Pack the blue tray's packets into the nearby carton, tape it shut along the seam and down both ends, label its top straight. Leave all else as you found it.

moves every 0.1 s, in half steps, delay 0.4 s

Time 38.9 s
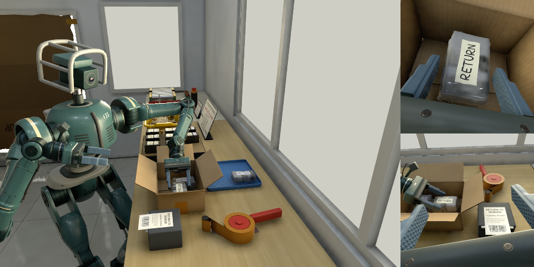C521 R422600454595525521525483405110e331649427 L476653493512554417401500486071e479602610

Re500498500 L508420502500498500500e493458512
L516408505502494502500e489454519
L531422514504482506500e489468517
L543446522507470510500
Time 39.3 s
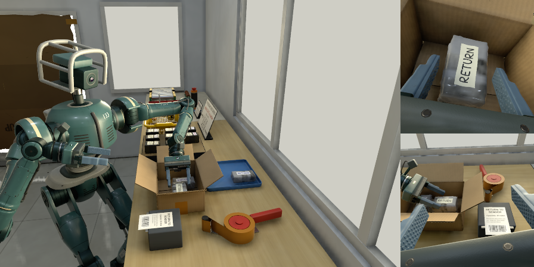C521 R422600454595525521525483405110e331649427 L476648493512554417401500486071e478599611

L553458525507464512500
L558466527509464512500
L560470531509464512500
L562476533509464510500
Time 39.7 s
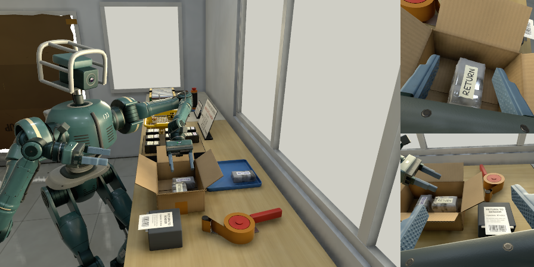C521 R422600454595525521525483405110e331649428 L482631496520557420404497474071e476592614

L564484533509464510500
L564490533509464512500
L566494534509464512500e502488494
L566496536509464510500e502484492
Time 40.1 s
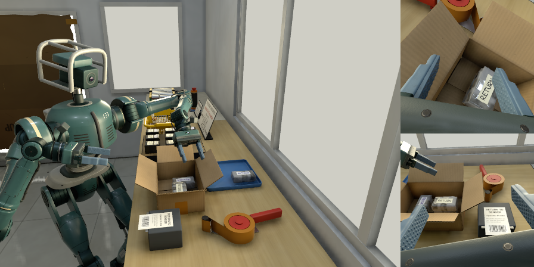C521 R422600454595525521525483405110e331649428 L494625503534564432415491449071e475590615

L564500537509464510500
L562506537509464510500
L560514535509464510500
L560520535509464510500
